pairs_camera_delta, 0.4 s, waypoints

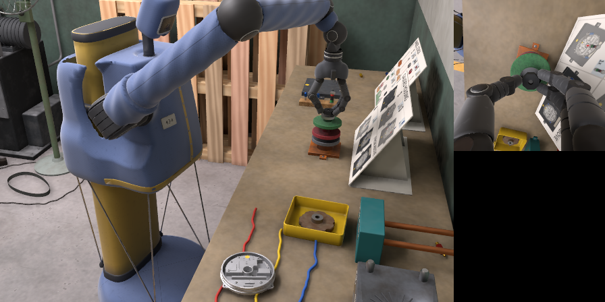R 354 -149 1674, 1 88 47, 100 1 -5, 28, tips 0 -25 176, 15 25 178, -15 26 178. Base. Camera 820, -1 -88 -47

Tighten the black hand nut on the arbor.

position x=+1 y=+1 z=-2 rotation rx=-0.3 ry=-37.4 rz=-19.8 grip=+13 thumb thumb_x=+0 thumb_y=-7 thumb_z=+0 index index_x=+0 index_y=+7 index_z=+0 middle middle_x=+0 middle_y=+7 middle_z=+0 | base forward=+0 left=+0 turn_left=+0.0
